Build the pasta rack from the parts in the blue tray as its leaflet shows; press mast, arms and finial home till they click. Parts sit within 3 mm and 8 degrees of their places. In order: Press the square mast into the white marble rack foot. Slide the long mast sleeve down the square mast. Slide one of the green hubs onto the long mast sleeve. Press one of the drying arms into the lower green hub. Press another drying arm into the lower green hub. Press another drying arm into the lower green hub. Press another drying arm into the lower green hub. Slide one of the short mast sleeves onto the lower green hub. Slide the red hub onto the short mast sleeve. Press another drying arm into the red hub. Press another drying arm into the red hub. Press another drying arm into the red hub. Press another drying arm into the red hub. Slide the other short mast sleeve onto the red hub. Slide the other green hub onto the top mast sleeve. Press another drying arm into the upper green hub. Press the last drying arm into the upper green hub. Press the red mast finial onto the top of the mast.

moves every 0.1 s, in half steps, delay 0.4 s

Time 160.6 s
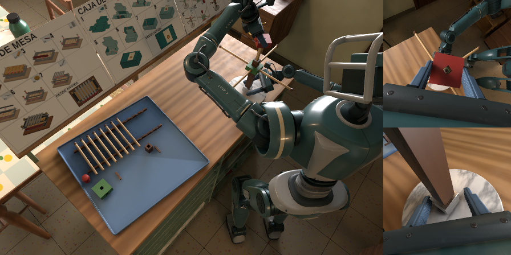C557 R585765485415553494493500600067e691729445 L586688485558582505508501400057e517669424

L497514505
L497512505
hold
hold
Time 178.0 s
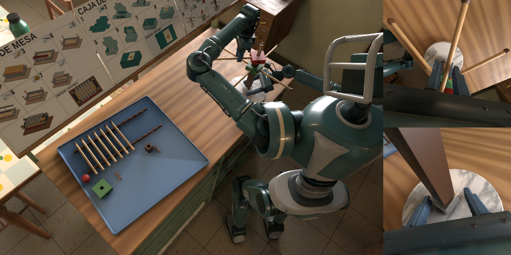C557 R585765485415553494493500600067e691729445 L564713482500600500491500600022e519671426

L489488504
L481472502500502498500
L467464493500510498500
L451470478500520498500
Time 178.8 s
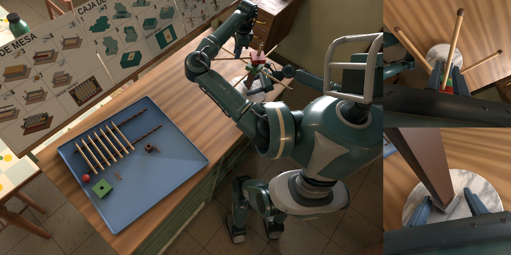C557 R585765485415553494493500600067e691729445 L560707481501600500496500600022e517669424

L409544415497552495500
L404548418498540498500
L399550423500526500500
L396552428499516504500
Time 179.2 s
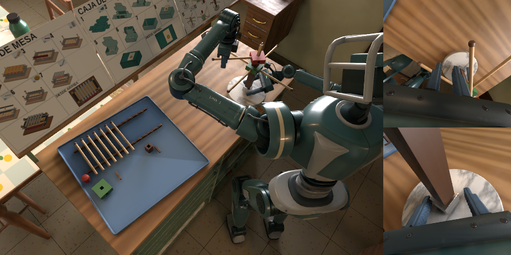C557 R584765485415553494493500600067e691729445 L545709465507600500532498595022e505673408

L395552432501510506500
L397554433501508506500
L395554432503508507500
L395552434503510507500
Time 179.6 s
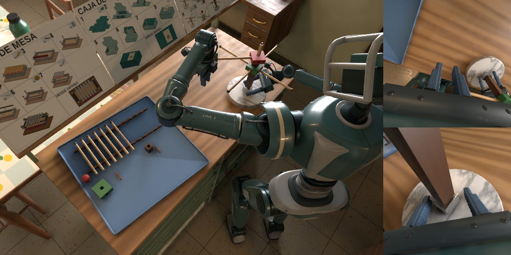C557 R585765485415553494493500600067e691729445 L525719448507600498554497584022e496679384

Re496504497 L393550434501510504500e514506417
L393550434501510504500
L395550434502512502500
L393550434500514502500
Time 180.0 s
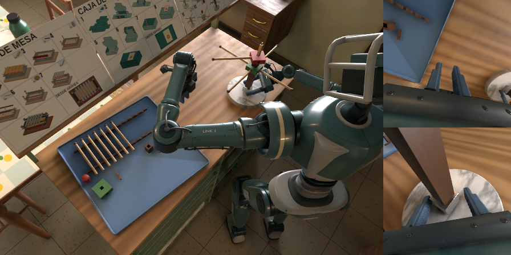C557 R585765485415553494493500600067e691729445 L507728434503600499559499581022e495681362

L393550434500514502500e511500467
L392550436500516500500e506502479
L395550442500516500500e499504496
L397550455498514500500e493502515
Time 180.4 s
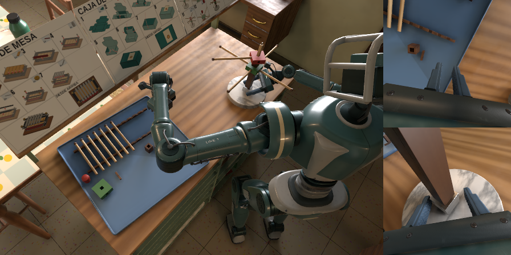C557 R585765485415553494493500600067e691729445 L482739417500600501566499575022e498681347

L412552480498510502500e484504538
L427550506500506502500e483506556
L447542522
L465530524
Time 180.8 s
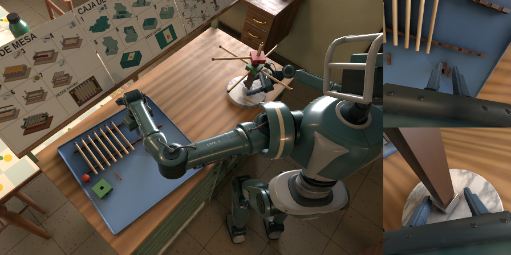C557 R585765485415553494493500600067e691729445 L463748405501600501573499568022e500681342

L482518519
hold
L499504506
hold
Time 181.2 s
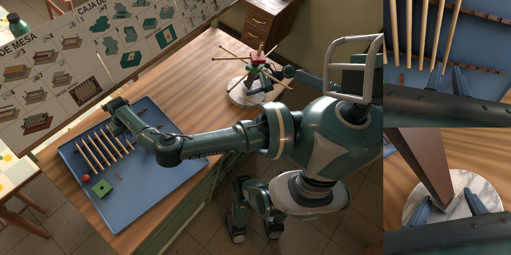C557 R584765485415553494493500600067e691729446 L447758403500600500576499565022e497682352

hold
hold
hold
L500504502
hold
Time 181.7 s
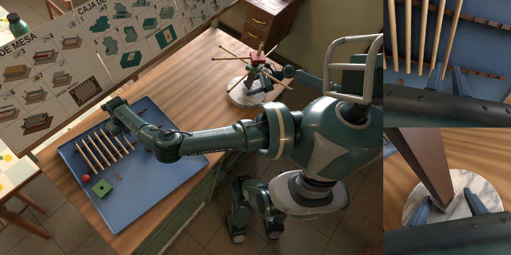C557 R585765485415553494493500600067e691729446 L445759405500600501576500565022e496683355

hold
L499502504
hold
L495508507
L487520514498500500500
L484532517
L484540519
L487542512
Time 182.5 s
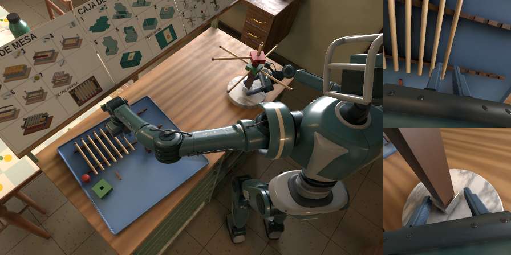C557 R585765485415553494493500600067e691729446 L445759405500600501576500565022e496683355

L493540507
L497530504
hold
hold
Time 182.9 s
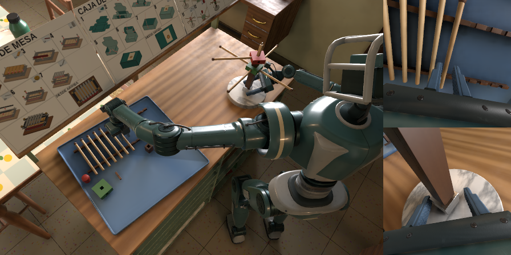C557 R585765485415553494493500600067e691729446 L443765407500600500576500565022e495683361

L499502504
L499502504500498500478
hold
hold
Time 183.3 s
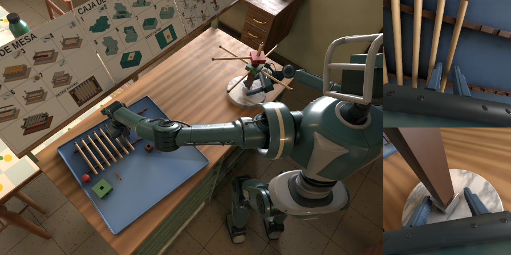C557 R585765485415553494493500600067e691729446 L442770407500600500576500565022e495684365

L499504504
hold
hold
hold
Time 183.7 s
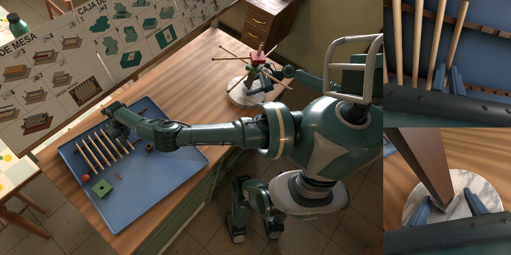C557 R585765485415553494493500600067e691729446 L442770407500600500576500565009e495684365

hold
L504488499
L512470492
L525444485500502500500
L536426481502508500500
Re496504497 L556428485505518503500e525496405
L575442494513532507500e534502401
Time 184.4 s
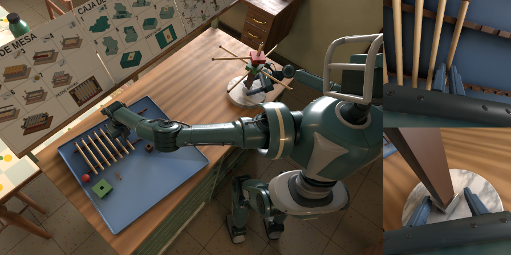C557 R584765485415553494493500600067e691729446 L443769407500600500576500565009e495684364

L595462507520546510500e540504402
L609474514525558509500e545502409
L616476521523566507500e541504429
L613474529518570502500e533508447
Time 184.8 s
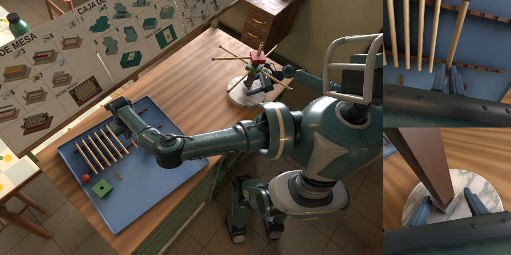C557 R584765485415553494492500600067e691729446 L450755403498600502580500561009e498682348

L606472533510572500500e514506478
L599472536504572499500e500500500
L591470536496572497500e486496518
L586466538494572499500e479498533
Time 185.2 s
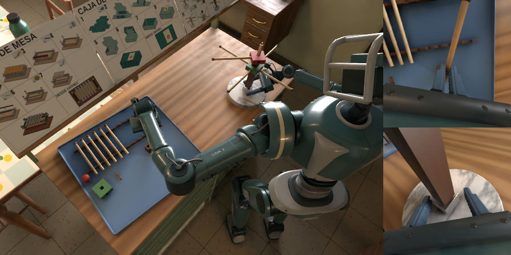C557 R585765485415553494492500600067e691728446 L469749404494598517595500532009e506682329

L582466537493572503500e473496542
L580466538493572503500e472498549
L580468536493572503500e470502559
L580466538495572505500
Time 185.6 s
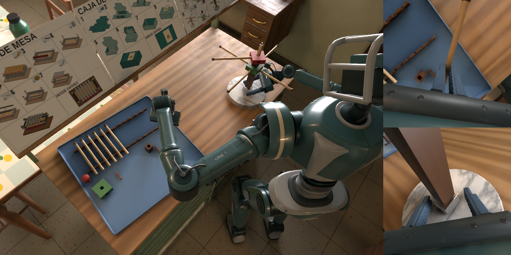C557 R585765485415553494493500600067e691729446 L492741411505597523597500476009e508683327

L578466536495570505500
L578466538497572505500
L578468538497570505500
L578470538499570506500
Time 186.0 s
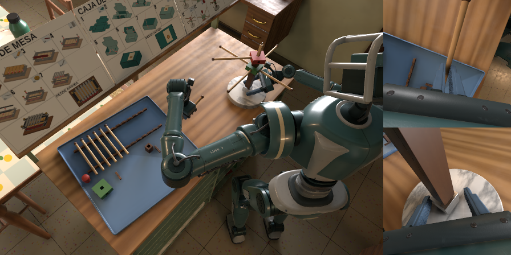C557 R585765485415553494493500600067e691728445 L510733418513598514572500431009e502682337

L580472536499570506500
L580476536499570506500
L582478537501572506500
L582480537501572504500
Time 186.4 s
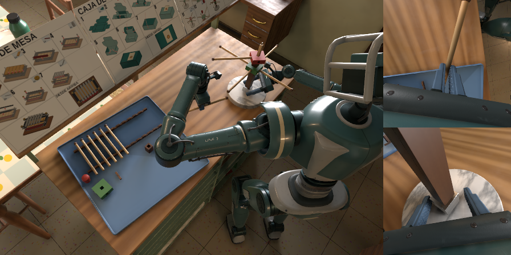C557 R585765485415553494493500600067e691728445 L526726425513599505529501404009e496681353

L583482535501570504500e517482609
L585484535501570504500
L587486536502570502500
L587490536502570502500
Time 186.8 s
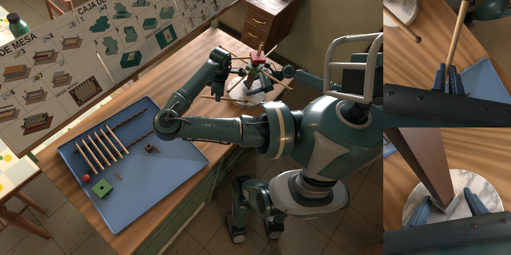C557 R584765485415553494493500600067e691728445 L543720432508600499478501402009e494679375

L587492536504572503500
L587492536504570501500
L583492535502566500500e559482583
L575494533502560500500
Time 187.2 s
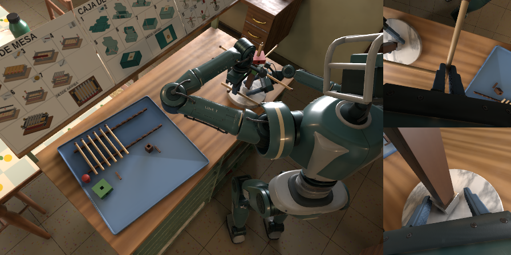C557 R585765485415553494493500600067e691729446 L561716439504600497433500426009e500676398

L555496542502546500500
L535498552502530498500
L516500554502516498500
L503502547
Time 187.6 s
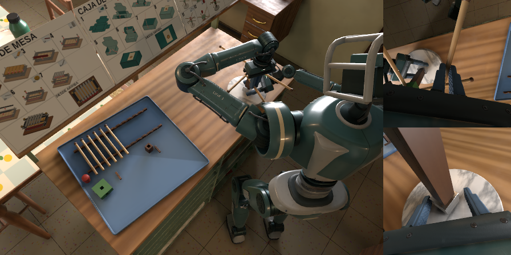C557 R585765485415553494493500600067e691728446 L579714445501600498405500467009e511673419

L496502530
hold
hold
hold
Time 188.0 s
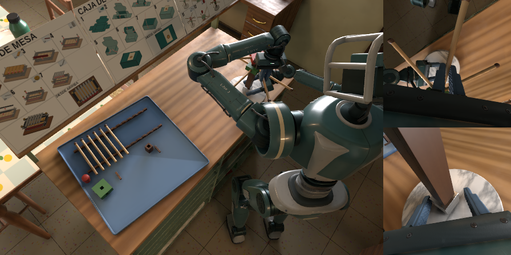C557 R585765485415553494493500600067e691728446 L588713454500600500400500492009e520672428

L499504506
hold
L498504510
L498502512
L497502514
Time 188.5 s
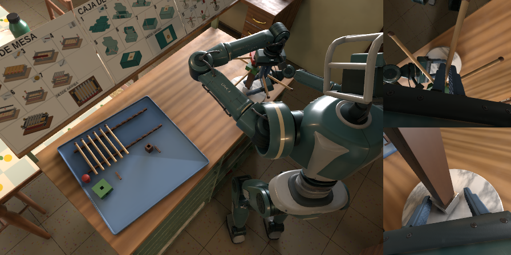C557 R585765485415553494493500600067e691728445 L588712457500600500400500492009e521672428

L497502516
L497504516
L497504516
L497502516
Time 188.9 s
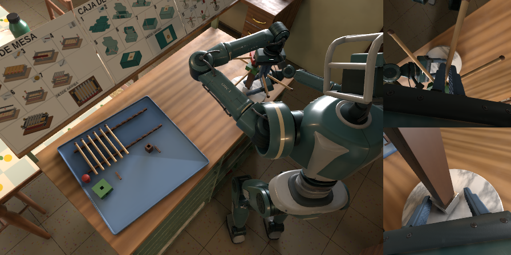C557 R585765485415553494493500600067e691728445 L588713458500600500400500492009e521672429

L497502516
L499504516
L499504516
L497502516
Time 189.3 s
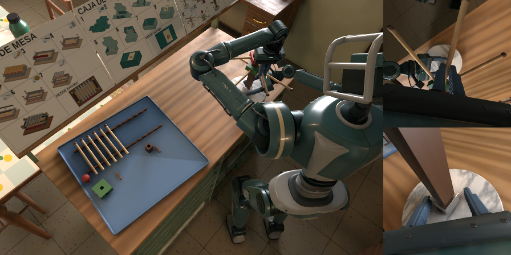C557 R585765485415553494493500600067e691728445 L588713461500600500400500492009e522672429

L497502516
L497504516
L498504518
L498504522
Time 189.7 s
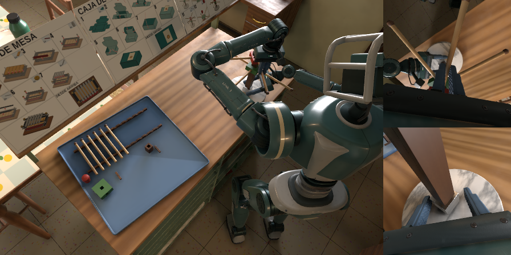C557 R585765485415553494493500600067e691728445 L588713463500600500400500492009e523672430

L499504506
hold
hold
hold
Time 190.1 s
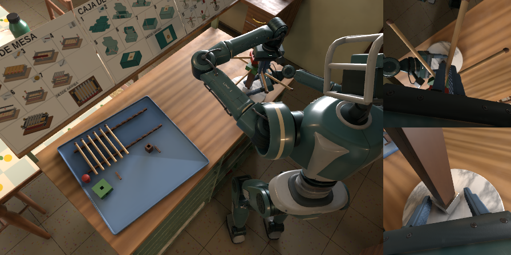C557 R585765485415553494493500600067e691728445 L587712464500600499400500492009e523672430

hold
L499502506
L498502510500500500500
L499502516
L498502520
hold
L499504516
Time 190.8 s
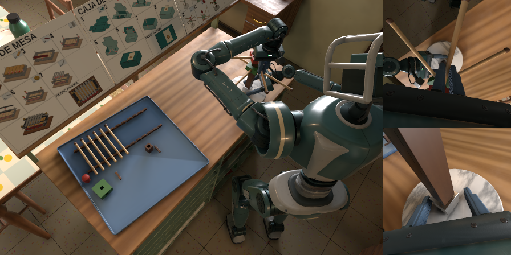C557 R585765485415553494493500600067e691728446 L587713464500600500400500492009e523673430

L499504506
L500504500
L498502500
hold
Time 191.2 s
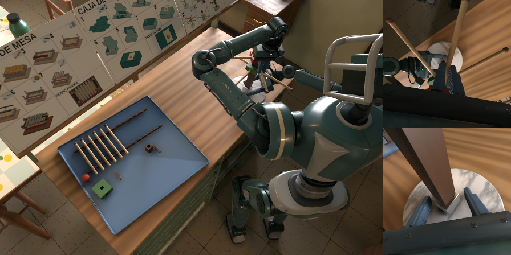C557 R585765485415553494493500600067e691728445 L587712464500600498400500492009e523673431

hold
L499502504
L499502504500500500513
hold
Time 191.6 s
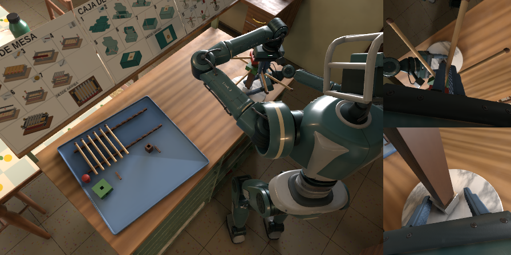C557 R585765485415553494493500600067e691728446 L587713464500600500400500492009e523673430

hold
hold
hold
hold
hold
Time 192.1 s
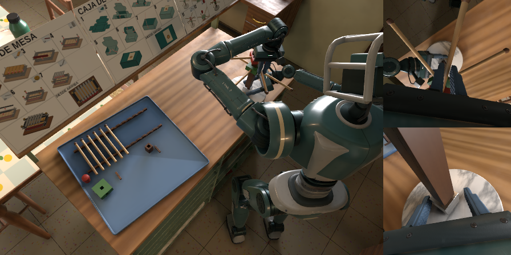C557 R585765485415553494493500600067e691728445 L587713464500600500400500492013e523673430

hold
L497502505
L496502507
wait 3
L499490496
L498474487498498500500
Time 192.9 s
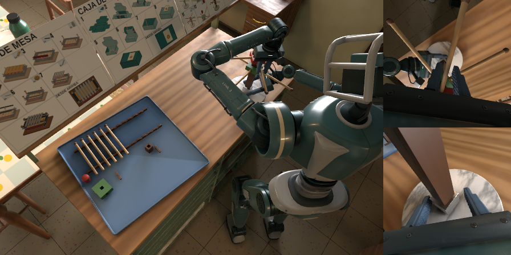C557 R585765485415553494493500600067e691728445 L587712464500600500400500492022e523673430

L490466480500492500500
L478470475500484500500e478472475
L456488473502470498500e460482457
L438510473504456499500e446502444
L420528474504444499500e436518430
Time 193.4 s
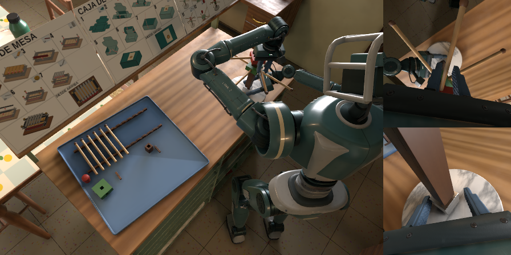C557 R585765485415553494493500600067e691728445 L587711463500600500400500492022e522671430

L407536473504436501500e433522417
L402540470504432501500e440522411
L402540468504430501500e447522406
L404538469504432503500
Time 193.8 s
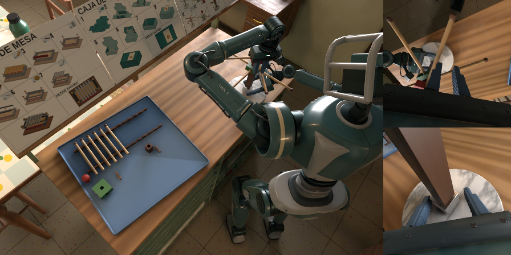C557 R585765485415553494493500600067e691728445 L580706456500600503404501472022e515669422

L402538468504432503500
L401538464502432502500
L402538462500430500500
L404536460498432500500
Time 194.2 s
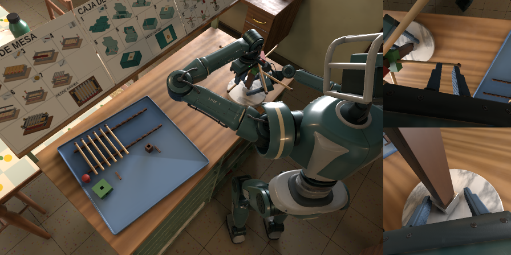C557 R585765485415553494493500600067e691728445 L563713450499600506424503435022e502673403

L406534461498432500500
L406534459498432498500
L407534457499432496500
L409534455499432496500
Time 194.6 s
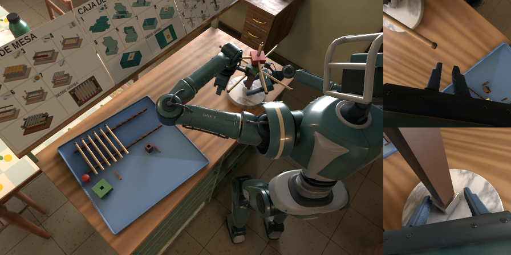C557 R585765485415553494493500600067e691728445 L540721440494600506470504405022e495678382

L409534457499432496500
Re496504497 L409534457499432494500e516510428
L407534457501430494500
L409534457503432496500
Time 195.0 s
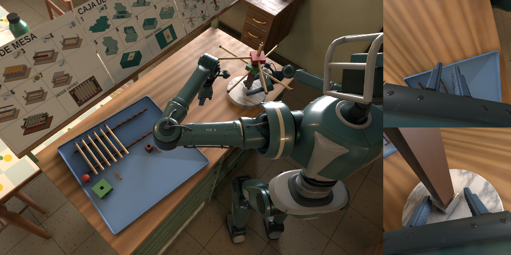C557 R585765485415553494493500600067e691728445 L521728431494600502519503402022e495681362

L409534457503432496500
L408532459503432496500
L410532460500432498500e514504472
L412530462500432500500e510508480
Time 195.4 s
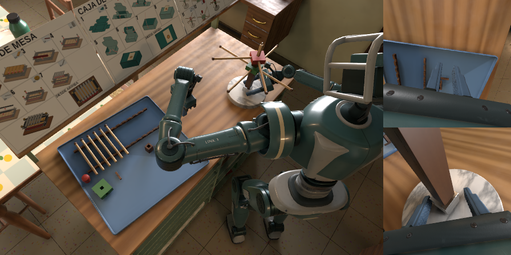C557 R585765485415553494493500600067e691728446 L502734420498600501564502423022e498682347

L416528463500432500500e507506485
L416528463500430500500e503504495
L420528464498430500500
L421526466498432500500
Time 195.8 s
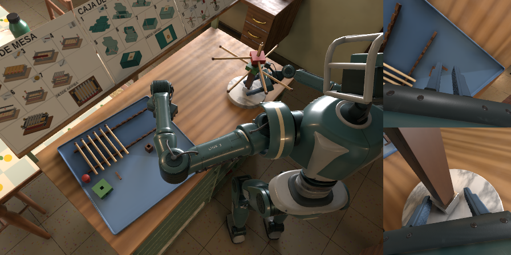C557 R585765485415553494493500600067e691728446 L484741411500600502593501462022e501682338

L423526468496434499500
L422528472496436499500
L426530483498444500500
L431536498498458502500
